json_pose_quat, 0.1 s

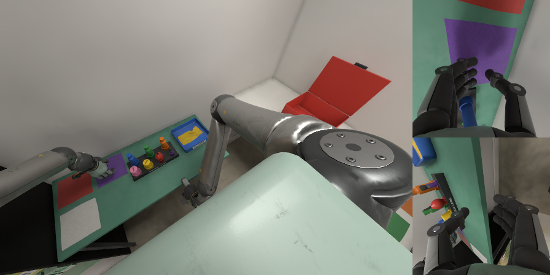R 365 -78 38, 67 7 -74, -74 6 -67, 46, tips 0 -32 145, 23 31 147, 0 31 147, -23 31 147. L 678 229 58, 33 -1 -94, 94 -1 33, 14, tips 0 16 145, 23 -15 147, 0 -15 147, -23 -15 147. Base. Camera 116 -38 807, 48 -32 -82, -55 -83 0
{"right": {"position": [0.365, -0.078, 0.038], "rotation": [0.285, -0.649, 0.669, -0.225], "gripper": 0.046, "thumb": [0.000, -0.032, 0.145], "index": [0.023, 0.031, 0.147], "middle": [0.000, 0.031, 0.147], "ring": [-0.023, 0.031, 0.147]}, "left": {"position": [0.678, 0.229, 0.058], "rotation": [0.123, 0.700, 0.694, 0.116], "gripper": 0.014, "thumb": [0.000, 0.016, 0.145], "index": [0.023, -0.015, 0.147], "middle": [0.000, -0.015, 0.147], "ring": [-0.023, -0.015, 0.147]}, "base": [0.000, 0.000, 0.000]}

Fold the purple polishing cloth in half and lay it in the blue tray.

{"right": {"position": [0.364, -0.078, 0.038], "rotation": [0.283, -0.648, 0.670, -0.225], "thumb": [0.000, -0.033, 0.145]}, "left": {"position": [0.684, 0.230, 0.041], "rotation": [0.123, 0.699, 0.694, 0.119], "thumb": [0.000, 0.017, 0.145], "ring": [-0.023, -0.014, 0.146]}}
